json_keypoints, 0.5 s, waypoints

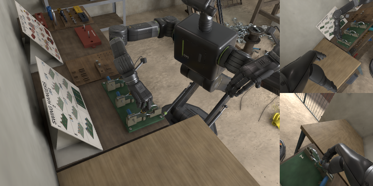R 521 61 91, 0 0 -100, -8 100 0, 5, tips 15 37 124, 24 56 125, 6 56 125, -10 43 56, -22 42 51. L 326 366 311, 0 0 -100, -87 49 0, 96, tips 15 12 123, 21 -106 124, 4 -106 125, -13 -107 122, -28 -104 102. Base. Camera 999 546 861, -48 -52 -71, -75 67 2
{"right": {"points": [520.9, 61.3, 210.9, 521.6, 48.8, 90.9, 519.5, 73.4, 90.8], "thumb": [15.1, 36.6, 124.1], "index": [23.5, 56.4, 125.0], "middle": [5.7, 56.2, 125.2], "ring": [-10.3, 42.8, 55.9], "little": [-22.1, 41.9, 50.8]}, "left": {"points": [326.6, 366.3, 431.4, 275.7, 394.8, 311.5, 376.8, 338.0, 311.2], "thumb": [15.1, 12.0, 123.1], "index": [21.1, -105.7, 124.2], "middle": [4.0, -106.2, 125.3], "ring": [-12.5, -106.9, 121.5], "little": [-28.1, -104.4, 102.2]}, "base": [0.0, 0.0, 0.000]}

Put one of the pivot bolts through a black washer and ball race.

{"right": {"points": [521.6, 62.0, 208.0, 525.0, 52.4, 88.0, 517.1, 70.8, 88.0], "thumb": [16.3, 44.9, 121.8], "index": [23.1, 52.0, 123.6], "middle": [5.7, 52.4, 123.7], "ring": [-10.5, 43.2, 56.3], "little": [-21.5, 41.9, 51.1]}, "left": {"points": [326.4, 366.3, 431.4, 275.6, 394.8, 311.6, 376.7, 338.0, 311.2]}}
